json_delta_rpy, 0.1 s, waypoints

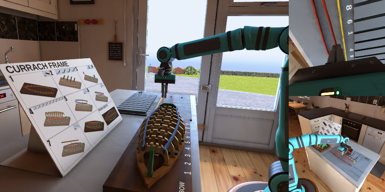R 627 -238 62, 0 0 -100, 100 -2 0, 4. Camera 573 828 309, 15 -96 -23, -99 -16 3

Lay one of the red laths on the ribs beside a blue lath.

{"arm": {"position": {"x": -0.1, "y": 18.4, "z": 33.4}, "rotation": {"roll": 0.0, "pitch": 0.0, "yaw": 0.5}, "grip": 0.00}}
